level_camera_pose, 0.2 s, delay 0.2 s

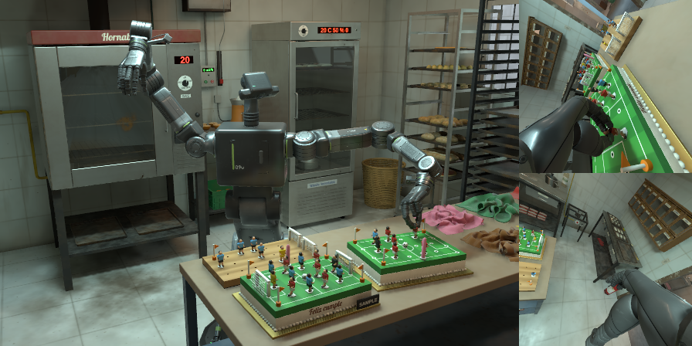R -415 165 1684, 0 100 0, -12 0 -99, 96, tips 15 -12 123, 21 106 124, 4 106 125, -13 107 122, -28 104 102. L 540 640 1614, 12 91 -39, 90 7 43, 6, tips 15 -35 124, 23 -56 126, 6 -57 124, -11 -43 56, -22 -42 51. Base. Camera 756, 0 26 96, 100 1 0
R396541671500600500488500401096t500500500i500500500m500500500r500500500l500500500 L635660653512591461590507543006t500500500i500500500m500500500r500500500l500500500 B500500500

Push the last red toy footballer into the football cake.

L635660653512591461590507543009t500502500i500498500m500498500
